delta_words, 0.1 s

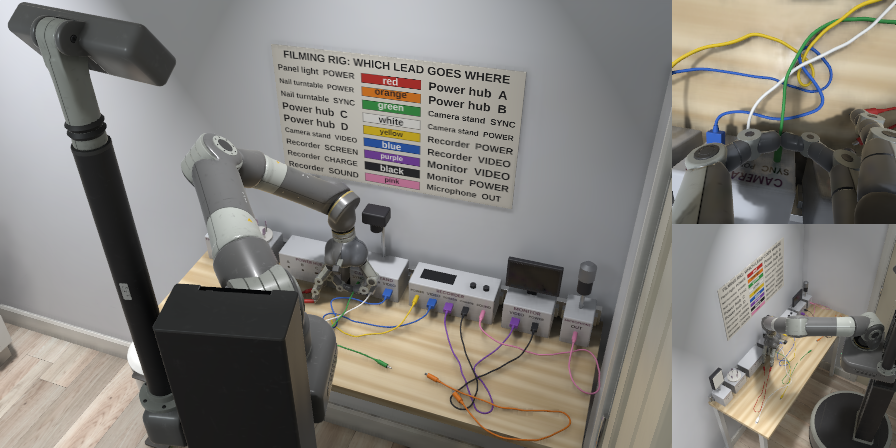R -32 1269 1433, 7 100 -6, -95 8 31, 0, tips 0 -16 158, 30 95 176, 0 5 161, -30 95 176. Base. Camera 1312, -3 59 81, 100 6 0

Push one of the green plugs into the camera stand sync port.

R right 3 up 3 away 9 tipaway 1 open 1t500509494i500500500m500485490r500500499 B500500500
